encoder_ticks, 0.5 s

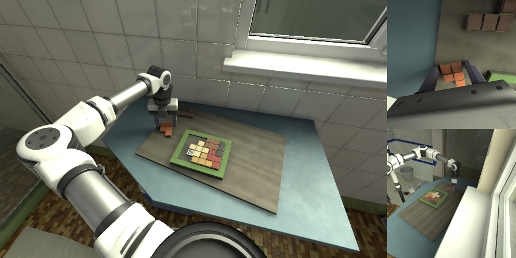R joints -72 95 94 92 85 87 147, 733 243 31, -1 0 -100, 23 -97 0, 63. Torso joints 543. Base. Camera 248 17 555, 67 15 -73, 21 -98 0
1228,3131,3112,3094,3014,3034,3723,63,543,0,0,2048

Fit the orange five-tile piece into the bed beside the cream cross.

1228,3137,3106,3094,3008,3040,3723,40,544,0,0,2048
